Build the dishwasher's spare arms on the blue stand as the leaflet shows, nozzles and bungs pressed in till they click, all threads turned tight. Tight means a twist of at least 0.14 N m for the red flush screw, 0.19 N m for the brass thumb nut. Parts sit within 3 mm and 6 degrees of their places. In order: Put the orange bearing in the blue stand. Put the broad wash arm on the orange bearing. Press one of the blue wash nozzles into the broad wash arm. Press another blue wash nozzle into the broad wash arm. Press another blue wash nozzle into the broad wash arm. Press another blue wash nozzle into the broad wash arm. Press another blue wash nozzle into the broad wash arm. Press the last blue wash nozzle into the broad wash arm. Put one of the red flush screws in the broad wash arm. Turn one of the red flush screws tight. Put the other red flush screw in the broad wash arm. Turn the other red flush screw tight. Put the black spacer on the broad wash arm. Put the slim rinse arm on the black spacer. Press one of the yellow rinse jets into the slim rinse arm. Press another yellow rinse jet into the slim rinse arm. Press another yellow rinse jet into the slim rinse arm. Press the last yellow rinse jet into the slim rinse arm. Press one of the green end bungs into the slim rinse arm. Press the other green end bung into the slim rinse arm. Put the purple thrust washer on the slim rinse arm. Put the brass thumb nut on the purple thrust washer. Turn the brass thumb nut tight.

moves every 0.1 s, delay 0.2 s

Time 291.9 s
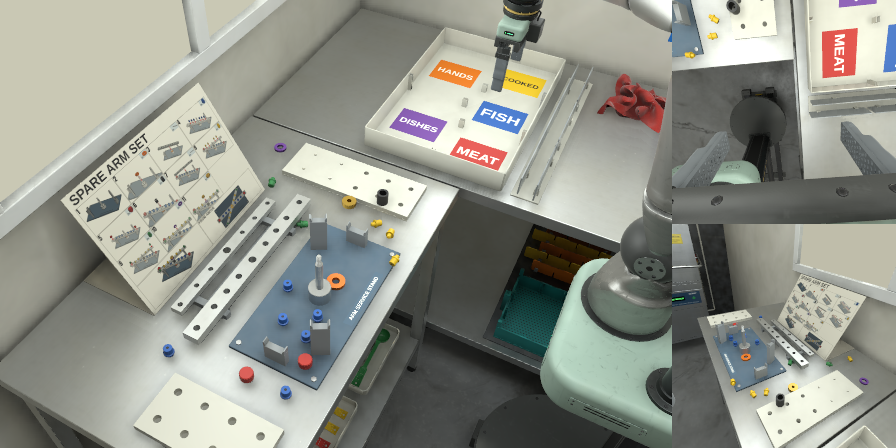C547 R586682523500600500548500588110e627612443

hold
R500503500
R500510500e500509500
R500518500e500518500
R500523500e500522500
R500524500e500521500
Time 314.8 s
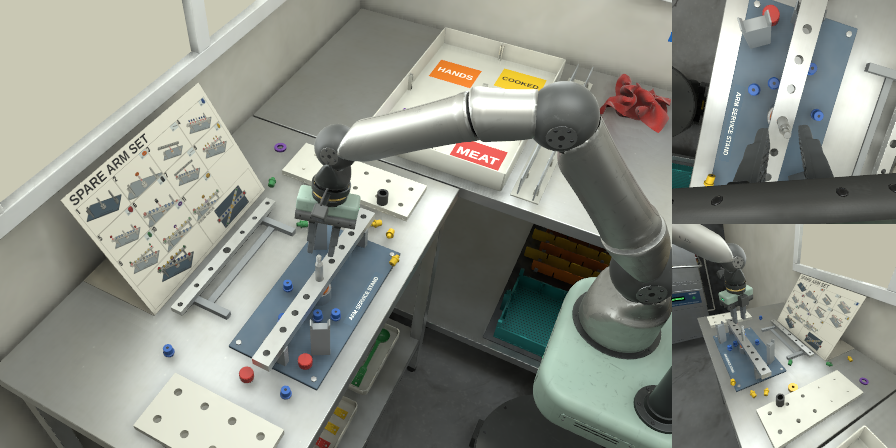C547 R495734451488598485401489511028e583643438

R511535481508465498500
R507537487507466497500
R504535492506469497500
R502530497505476498500
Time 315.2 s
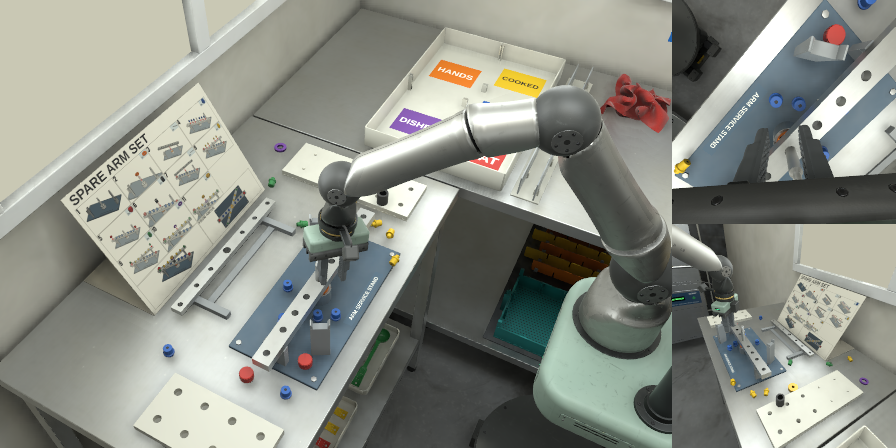C547 R500746442495600493408492461028e582643436

R501522499503483499500e489509497
R501512500501491499500
hold
hold
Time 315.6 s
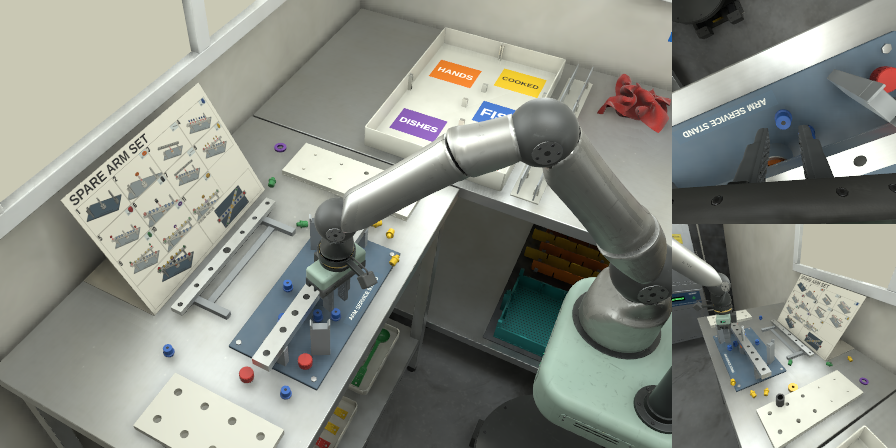C547 R502759440500600499429499429028e576648435

hold
R500511500
R500520500
R500520500
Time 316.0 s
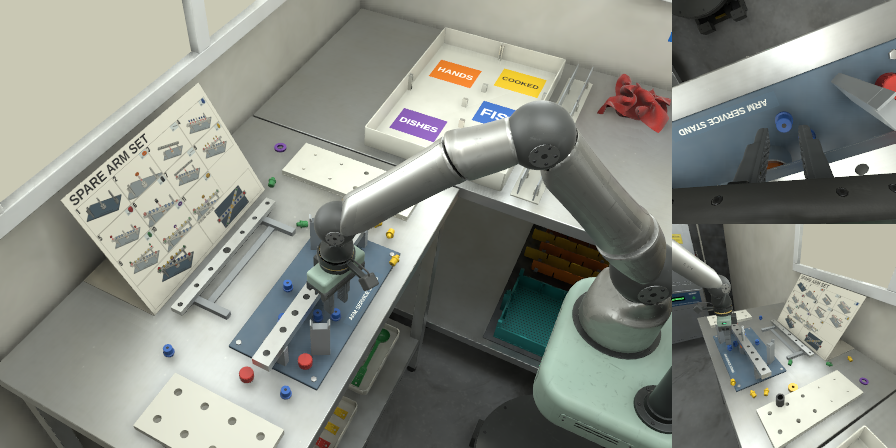C547 R502760440500600500431500428028e575649435

R500514500
R500508500
R500504500
R500501500
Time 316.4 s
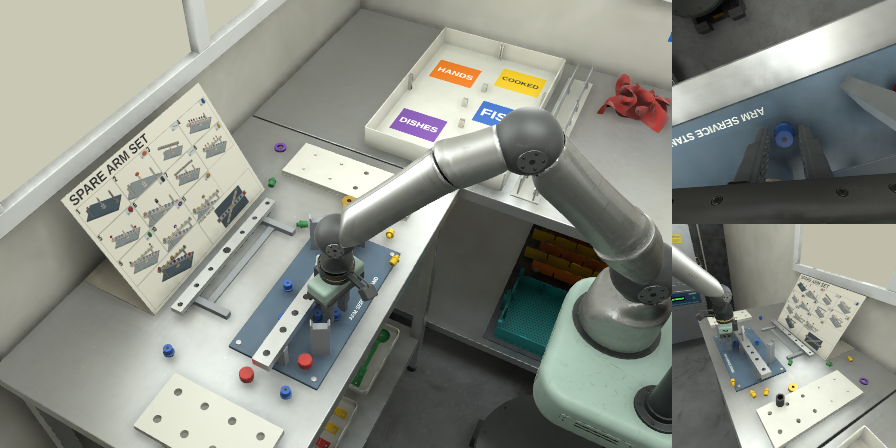C547 R502768440500600500431500428028e572652435

hold
R500500500500500500472
hold
hold
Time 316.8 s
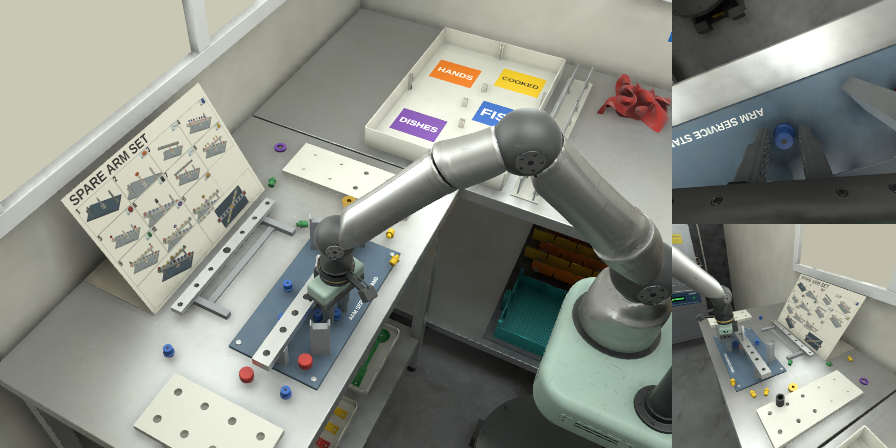C547 R502768440500600500431500428025e571652436

hold
R500498500
R498488500
R495476501
R490467502
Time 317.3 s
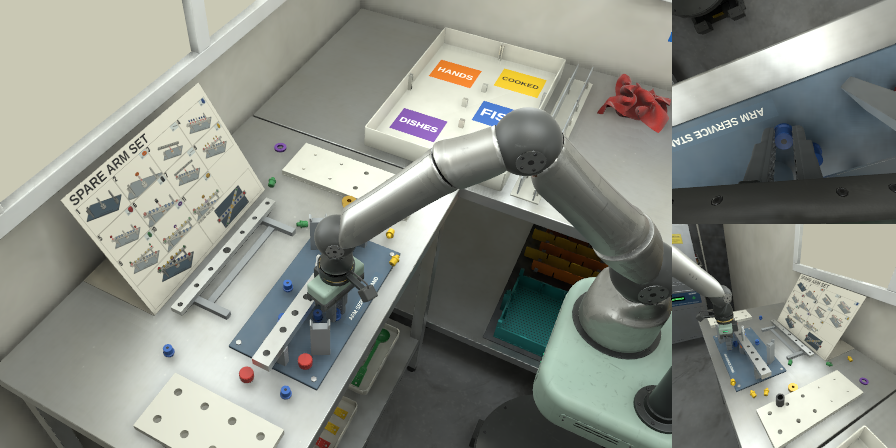C547 R502768440500600500431500428016e572652436

R486463503
R481469504
R479479504
R477492504
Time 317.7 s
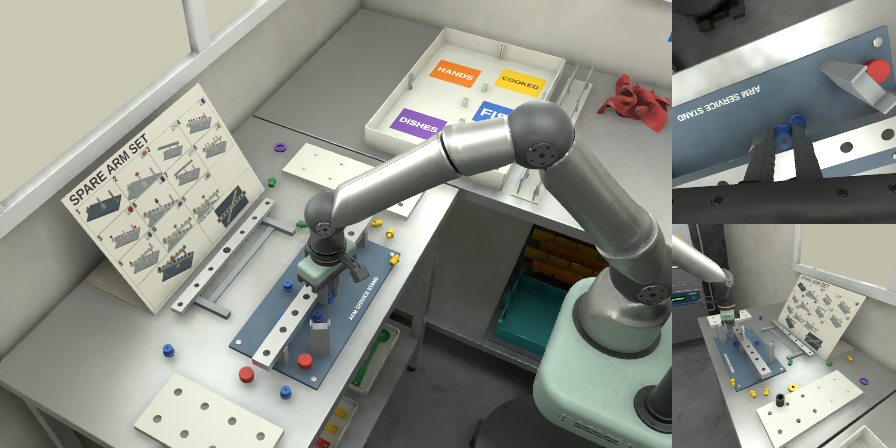C547 R497753441500600500431500428016e575649436

R479500504
R487503503
hold
hold
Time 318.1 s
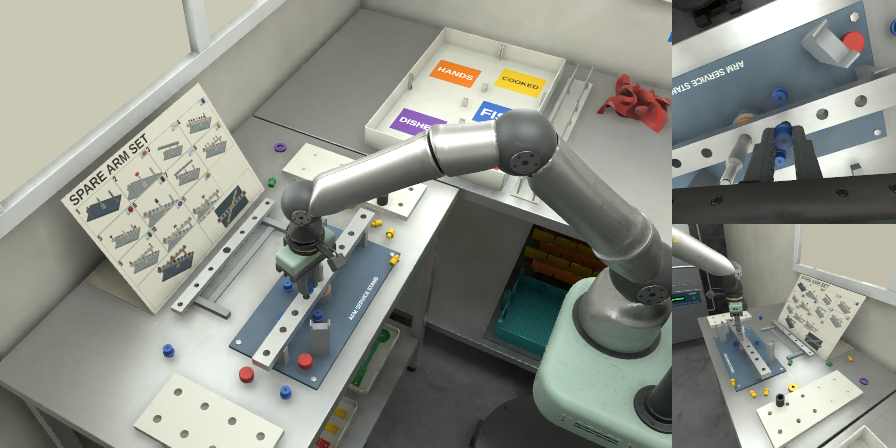C547 R488750443500600500431500428016e570653437

R500505500
R499509501e496504497
R499510501
R500509499
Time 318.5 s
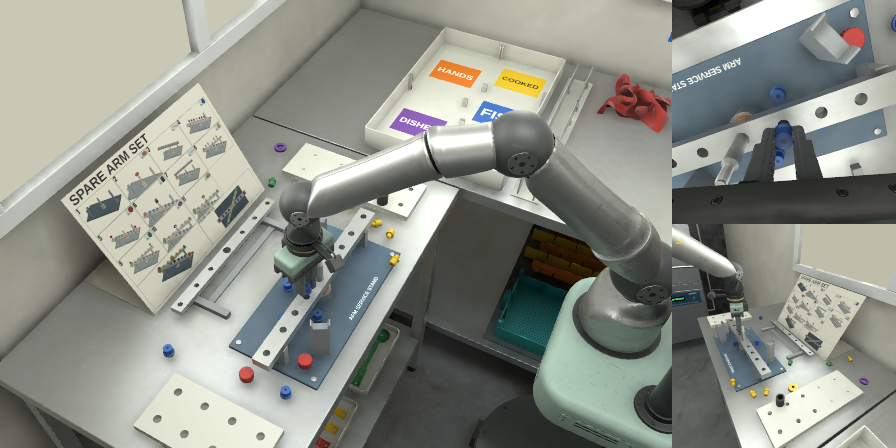C547 R487751443500600500431500428016e569654437

R501509500
R501512500500500499500
R501516500
R502519500
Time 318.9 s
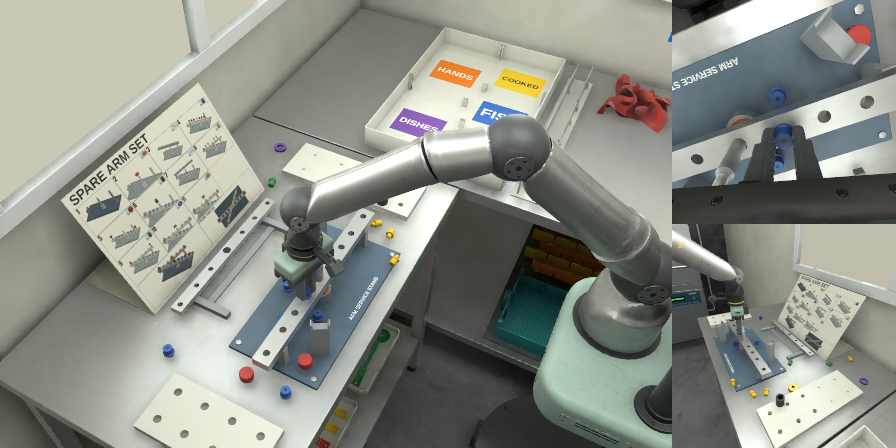C547 R487754443500600500431500428016e568656436

R502518500
R502515500500500498500
hold
hold
R501508500500500499500
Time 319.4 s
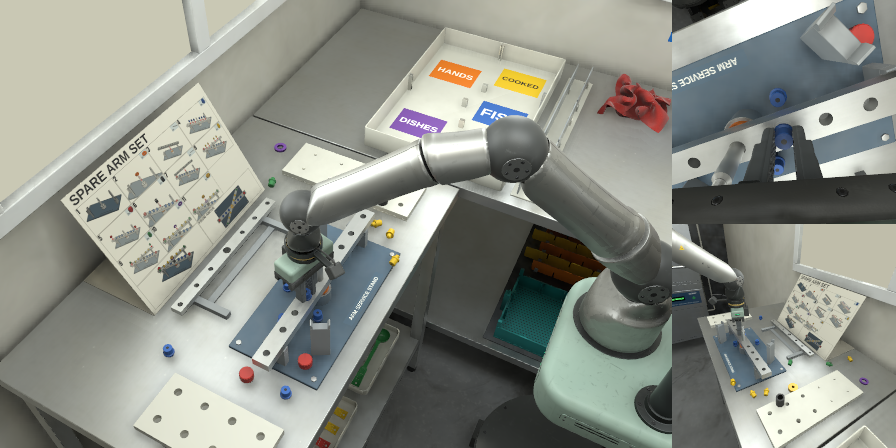C547 R487756443500600500431500428016e567657437

R500501500500500500510
R500500500500500500509
hold
hold
R500498500
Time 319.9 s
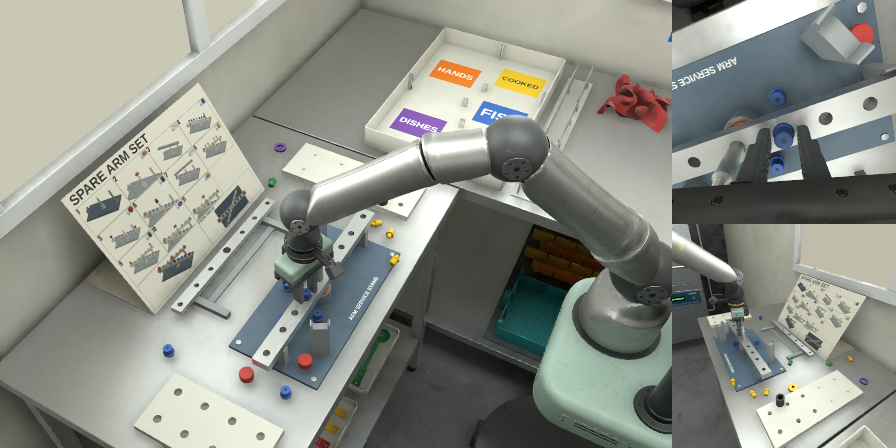C547 R487756443500600500431500428025e568656437

R500490500
R499483501
R496484506
R491492513
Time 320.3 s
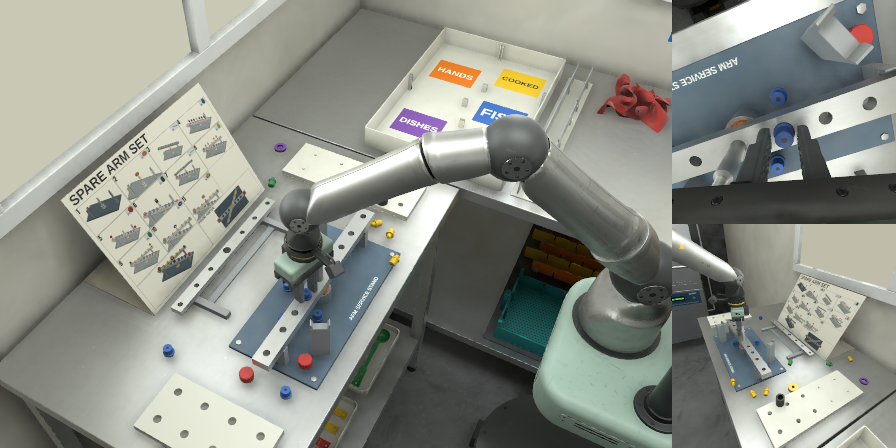C547 R487754443500600500431500428025e568656437

R485501522
R481508528500500500503
R482513528
R485516522
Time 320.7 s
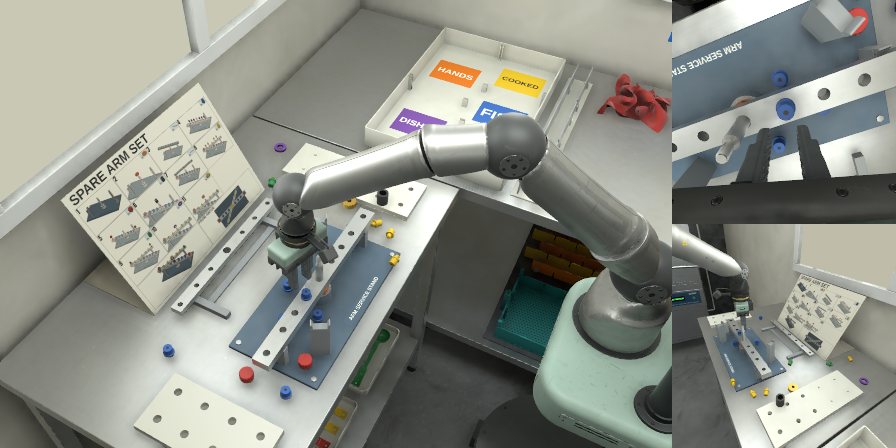C547 R483750449500600500431500428025e567658439

R491518513
R497518505
R500511500
hold
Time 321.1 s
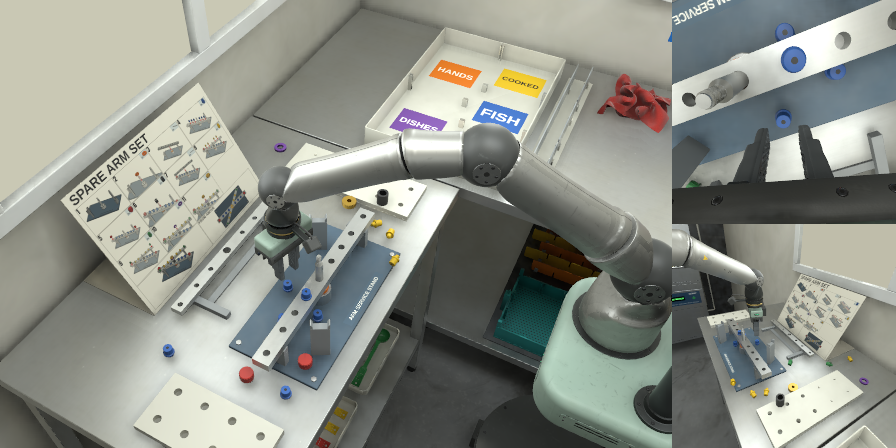C547 R477757458500600499431500428028e560667445

R500500500
hold
R500502500
R500511500
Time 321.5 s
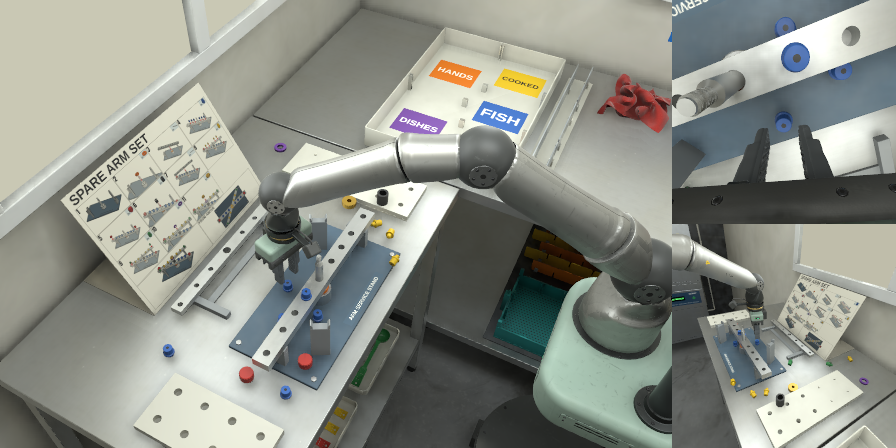C547 R477760458500600500431500428028e560668445

R500520500e494507497
R500520500
R500514499
R500508501
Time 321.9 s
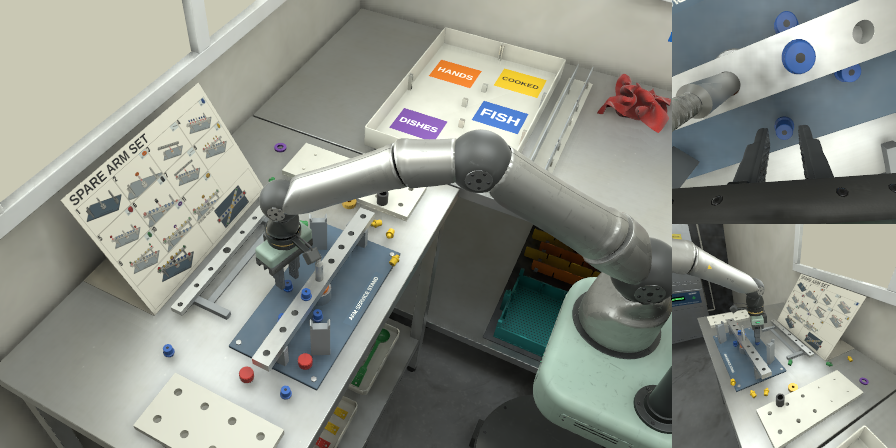C547 R477765458500600500431500428028e558669444

hold
R500501500
R500500500500500500472
hold
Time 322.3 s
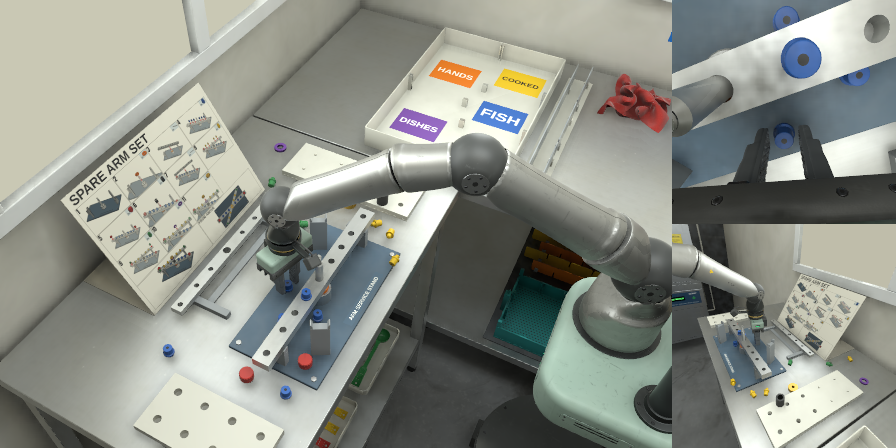C547 R477768459500600500431500428028e557671444

R500500500
hold
R500498500
R500490499
R500479498
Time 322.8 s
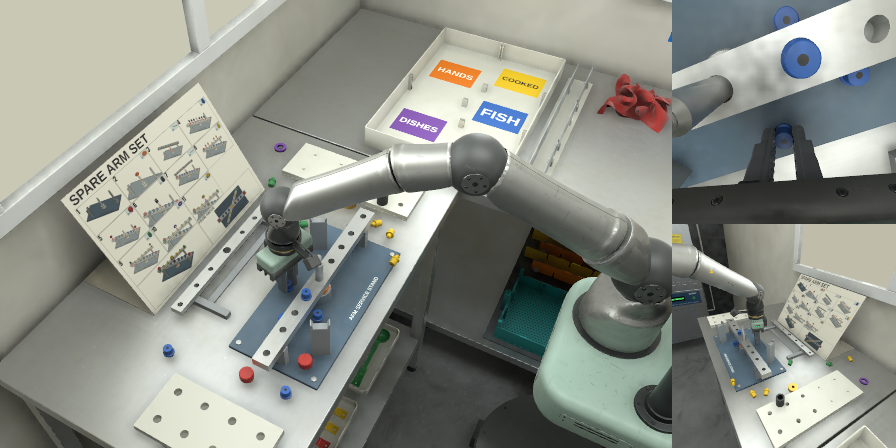C547 R477768459500600500431500428016e557671444

R502470492
R503466485
R505470477
R506476471
